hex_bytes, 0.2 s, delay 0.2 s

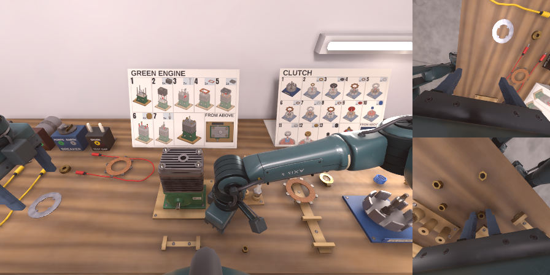R 48 492 228, 0 100 0, -59 0 -80, 22. L -362 321 231, 0 100 0, 1 0 100, 84. Base. Head 0 40. Camera 506, 0 64 77, 100 0 0

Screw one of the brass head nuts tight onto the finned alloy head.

800800800800800800EF28008008008008008003CC800800800800800
